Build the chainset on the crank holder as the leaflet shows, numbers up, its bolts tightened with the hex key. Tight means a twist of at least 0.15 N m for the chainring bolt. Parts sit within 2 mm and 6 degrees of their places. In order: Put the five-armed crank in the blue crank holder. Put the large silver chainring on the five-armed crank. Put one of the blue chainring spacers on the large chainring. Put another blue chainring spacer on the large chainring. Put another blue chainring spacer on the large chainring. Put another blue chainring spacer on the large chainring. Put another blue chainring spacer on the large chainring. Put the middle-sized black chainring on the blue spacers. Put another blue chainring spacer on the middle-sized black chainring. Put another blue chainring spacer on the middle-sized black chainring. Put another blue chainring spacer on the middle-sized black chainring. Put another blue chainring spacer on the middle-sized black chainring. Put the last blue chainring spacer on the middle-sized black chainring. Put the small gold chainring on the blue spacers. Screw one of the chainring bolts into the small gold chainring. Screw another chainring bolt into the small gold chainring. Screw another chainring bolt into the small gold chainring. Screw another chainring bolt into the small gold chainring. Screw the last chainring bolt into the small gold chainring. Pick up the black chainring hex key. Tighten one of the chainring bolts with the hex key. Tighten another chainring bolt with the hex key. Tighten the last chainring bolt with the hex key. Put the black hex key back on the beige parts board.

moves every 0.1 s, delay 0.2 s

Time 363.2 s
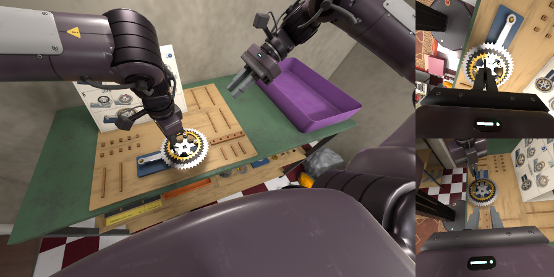C556 R515565339433571477467500594024e608534298 L469591313500600500440500580006e410501269

hold
L499500499
hold
hold
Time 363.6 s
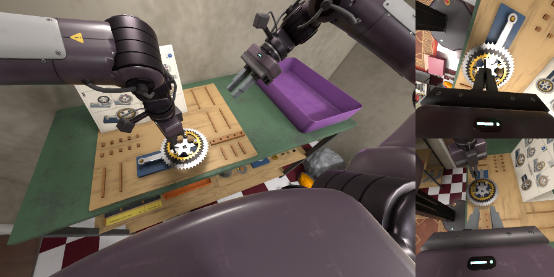C556 R514565339433571477467500594024e608534297 L469592313500600500440500580006e410502270

L499500498501506500500
L499500498501512500500
L499499498500514500500
L500499498500513501500
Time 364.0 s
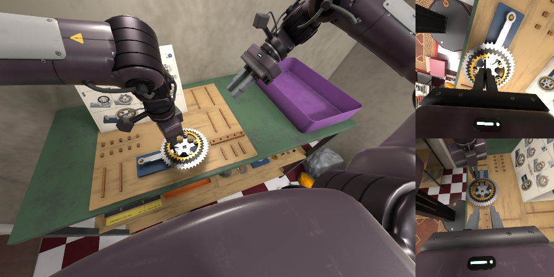C556 R514565339433571477467500594024e608534298 L469593313500600500445500584006e410502269

L500499498500509501500
hold
hold
hold
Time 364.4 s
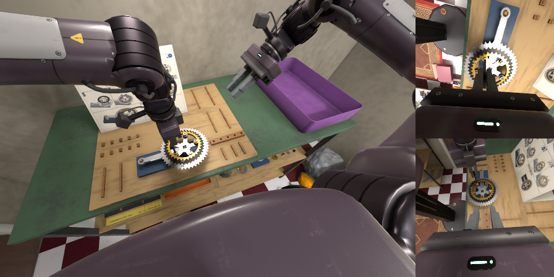C556 R515565339433571477467500594024e608534297 L469592312501600499456501590006e410501269

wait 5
L500499498501500500500
L500499498501495500500
L500499499501492501500
L499499499500491500500
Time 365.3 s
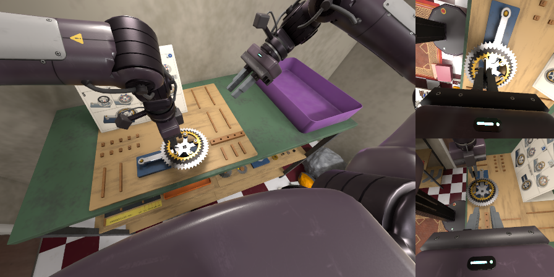C556 R515565339433571477467500594024e608534297 L469592312500600500454500589006e410502269

L499498499500492500500
L499496499e502497499
L499495499
L499495499
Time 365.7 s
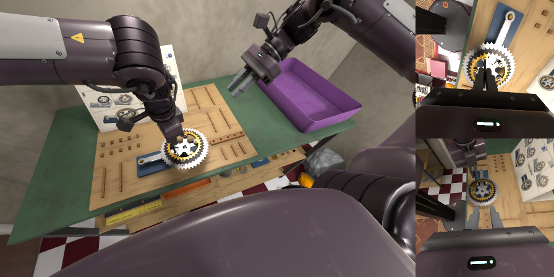C556 R515565339433571477467500594024e608534297 L469592312500600500444500583006e410502270

hold
L499498499
hold
hold
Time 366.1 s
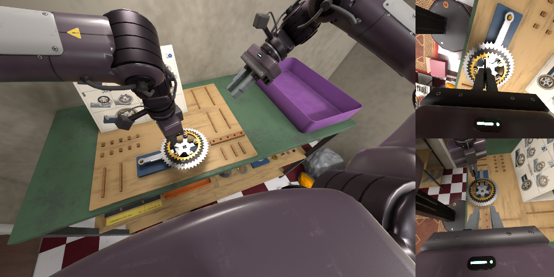C556 R514565339433571477467500594024e608534298 L469591313500600500444500583006e410501269

hold
L500494499500499500500
L500489502500497500500
L504491515500488500500
L508497529500478500500e523499512
